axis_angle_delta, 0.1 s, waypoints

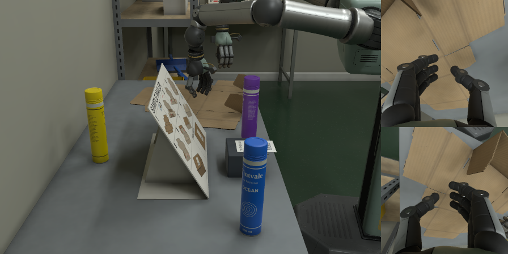R 617 -188 118, -6 16 -99, -52 84 16, 20, tips 0 -20 144, 23 18 147, 0 18 146, -23 18 146. L 670 142 89, -3 -16 -99, 57 81 -14, 24, tips 0 22 145, 23 -21 146, 0 -20 146, -23 -21 146. Base. Camera 378 1672 624, 19 -89 -40, -98 -21 -1

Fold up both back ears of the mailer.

right position: 2.5 -1.2 -0.8; rotation: 0.27 0.11 -0.96 11.3; gripper: 1.7; thumb: 0.0 0.3 -0.1; index: 0.0 -0.2 -0.1; middle: 0.0 -0.1 -0.1; ring: 0.0 -0.1 0.0
left position: 1.0 2.4 0.1; rotation: -0.27 0.22 0.94 11.2; gripper: 2.1; thumb: 0.0 0.0 0.0; index: 0.0 0.1 0.0; middle: 0.0 0.1 0.0; ring: 0.0 0.1 0.0
base: 0.0 0.0 0.0
